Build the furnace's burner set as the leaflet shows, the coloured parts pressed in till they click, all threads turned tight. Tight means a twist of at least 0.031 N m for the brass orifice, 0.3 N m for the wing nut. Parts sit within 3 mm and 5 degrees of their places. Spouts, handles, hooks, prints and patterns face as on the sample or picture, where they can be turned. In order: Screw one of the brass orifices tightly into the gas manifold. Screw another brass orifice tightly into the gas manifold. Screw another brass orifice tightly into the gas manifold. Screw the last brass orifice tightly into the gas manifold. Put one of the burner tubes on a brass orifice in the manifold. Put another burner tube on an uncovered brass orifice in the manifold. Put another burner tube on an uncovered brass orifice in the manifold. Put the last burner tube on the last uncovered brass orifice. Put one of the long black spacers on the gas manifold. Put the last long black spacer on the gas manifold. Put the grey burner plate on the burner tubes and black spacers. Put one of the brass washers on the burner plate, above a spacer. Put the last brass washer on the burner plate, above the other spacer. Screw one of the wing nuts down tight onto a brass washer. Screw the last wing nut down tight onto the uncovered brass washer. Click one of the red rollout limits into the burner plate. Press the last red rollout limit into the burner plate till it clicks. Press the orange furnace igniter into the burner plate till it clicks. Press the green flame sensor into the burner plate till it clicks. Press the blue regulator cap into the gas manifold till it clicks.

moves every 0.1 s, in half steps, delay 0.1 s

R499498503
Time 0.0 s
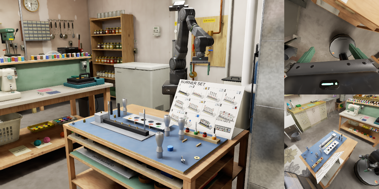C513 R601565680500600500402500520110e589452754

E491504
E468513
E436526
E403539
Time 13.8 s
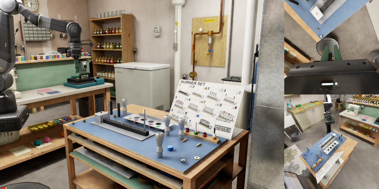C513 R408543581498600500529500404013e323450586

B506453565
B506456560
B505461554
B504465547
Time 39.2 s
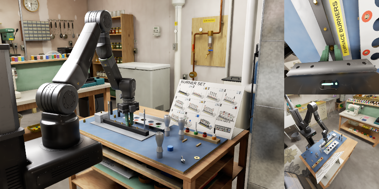C513 R479619570500600500589500545015e448478541

hold
R500498497500504500500
R500498497500502500496
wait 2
R500498497500530500500
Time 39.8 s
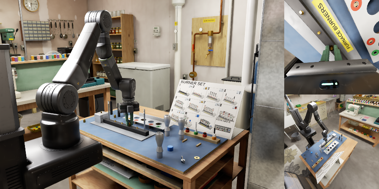C513 R479619570500600500596500530014e448478540

R500498497500552500500
R500498497500540500500
hold
hold
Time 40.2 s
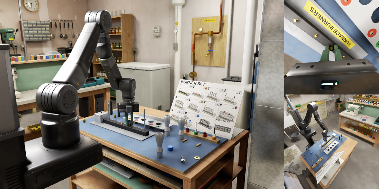C513 R479619570500600500600500506015e448478540

R498498499500504500513
hold
hold
hold
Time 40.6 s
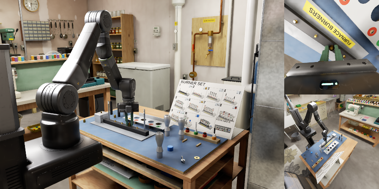C513 R479619570500600500600500505027e448478541

R501496498
R501484498
R502470501
R508466509500506500500
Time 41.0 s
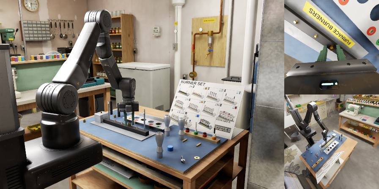C513 R479617570500600500600500505028e448476539

R520468523500512500500
R536474541500520500500
R547480556500528500500
R552488563500532500500
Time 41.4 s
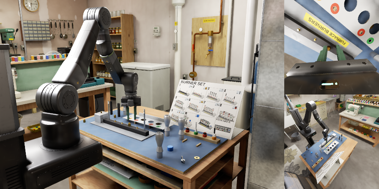C513 R483611575500600500600500496028e448475538

R553494567500534500500
R555498565500534500500
R555500565500534500500
R555502565501534498500
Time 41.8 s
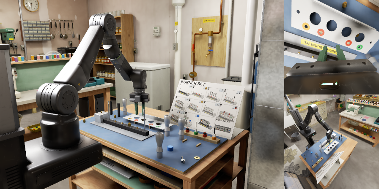C513 R495610590500600499596500471028e454483543

R553506567501532498500
R555512565500532500500
R552516563500532500500
R544520551501526498500
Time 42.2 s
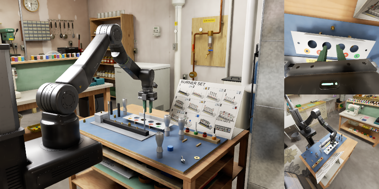C513 R509612607499600499583500445028e462499552

R531522537501518498500
R516522519501510498500
R505522507503504500500
R500512500
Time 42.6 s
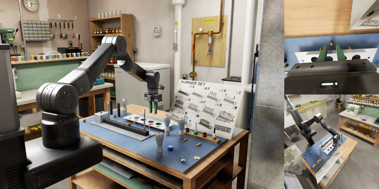C513 R514617614500600499576500435028e464507555

hold
hold
hold
R500502497500494500500
